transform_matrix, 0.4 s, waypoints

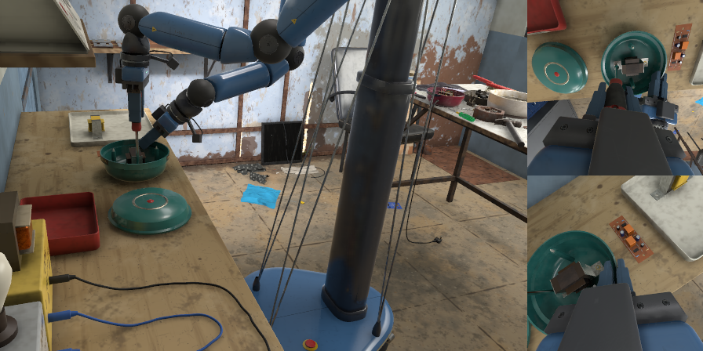R 531 -178 856, 65 -28 -71, -41 -91 -2, 11. L 566 -54 980, 2 2 -100, -30 -95 -2, 33. Base. Camera 710 1100 1350, -36 -84 -41, -93 36 8
right matrix: 0.639 -0.415 0.648 0.531 -0.304 -0.910 -0.283 -0.178 0.707 -0.016 -0.707 0.856; gripper: 0.011
left matrix: 0.955 -0.296 0.015 0.566 -0.297 -0.955 0.021 -0.054 0.008 -0.025 -1.000 0.980; gripper: 0.033
base: 0.000 0.000 0.000

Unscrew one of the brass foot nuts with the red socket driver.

right matrix: 0.643 -0.417 0.642 0.531 -0.297 -0.909 -0.293 -0.178 0.706 -0.002 -0.709 0.856; gripper: 0.000
left matrix: 0.903 0.429 0.003 0.566 0.429 -0.903 0.033 -0.055 0.017 -0.028 -0.999 0.980; gripper: 0.001
